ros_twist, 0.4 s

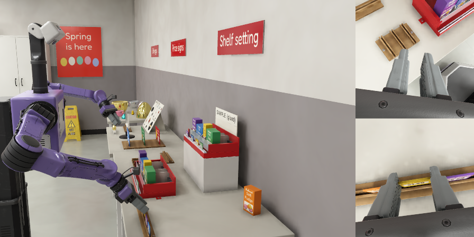R 450 -347 58, 67 0 -74, 0 -100 0, 43. L 401 431 249, 49 -50 -71, -71 -70 0, 20. Base. Camera 293 -1560 628, 23 96 -18, 97 -24 0

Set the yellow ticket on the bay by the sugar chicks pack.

right_twist: {linear: {x: 0.003, y: 0.175, z: 0.085}, angular: {x: 0.00, y: 0.00, z: 0.00}}
right_gripper: {position: 0.040}
left_twist: {linear: {x: 0.000, y: 0.000, z: 0.000}, angular: {x: 0.00, y: 0.00, z: 0.00}}
left_gripper: {position: 0.020}
cmd_vel: {linear: {x: 0.000, y: 0.000}, angular: {z: 0.000}}
